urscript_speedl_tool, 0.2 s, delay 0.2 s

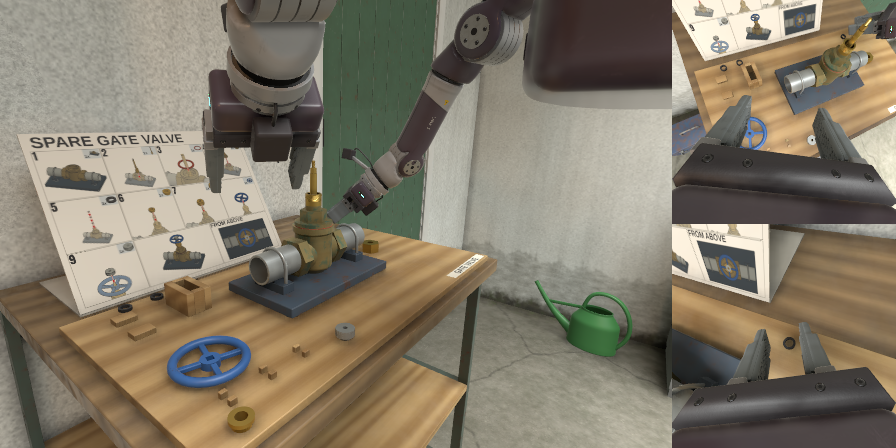R -16 227 868, -75 65 11, 15 1 99, 38. L -88 63 436, -24 71 66, 94 0 34, 78. Base. Camera 297, 0 26 96, 100 -2 0

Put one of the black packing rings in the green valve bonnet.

speedl(in_tool([-0.027, 0.002, 0.037, 0.00, 0.00, 0.00]), a=5) # right
rq_move(153) # right
speedl(in_tool([0.000, 0.000, 0.000, 0.00, 0.00, 0.00]), a=5) # left
rq_move(43) # left
set_base([0.000, 0.000, 0.00])
